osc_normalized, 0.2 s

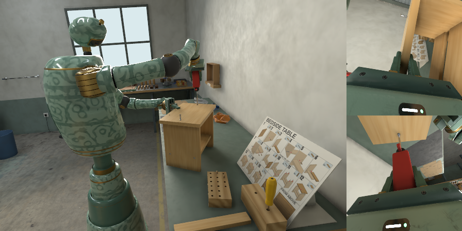R 611 16 1263, 30 39 -87, -81 58 -2, 42. L 472 -3 1091, 18 -98 0, 0 0 -100, 18. Base. Camera 73 -1051 1443, 31 89 -32, 93 -35 -7

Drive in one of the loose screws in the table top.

[0.002, 0.001, -0.005, 0.000, 0.000, 0.000, 0.43, 0.000, 0.000, 0.000, 0.000, 0.000, 0.000, 1.00, 0.000, 0.000, 0.000]
